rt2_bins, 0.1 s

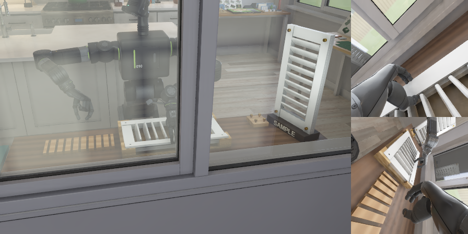R 457 -382 942, 41 -10 -91, 23 97 0, 23, tips 15 28 125, 24 65 125, 6 66 126, -10 40 66, -22 39 59. L 602 15 845, 14 2 -99, -99 5 -14, 38, tips 15 -18 125, 23 -71 125, 6 -71 126, -10 -42 56, -22 -42 50. Base. Camera 1936 -357 1653, -86 25 -45, 27 96 1

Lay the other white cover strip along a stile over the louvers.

0 128 128 128 128 128 128 194 128 128 128 128 128 128 128 128 128 128 128 128 128 128 128 124 128 128 129 128 128 193 128 128 128 128 128 128 128 128 128 128 128 128 128 128 128 128 128 128
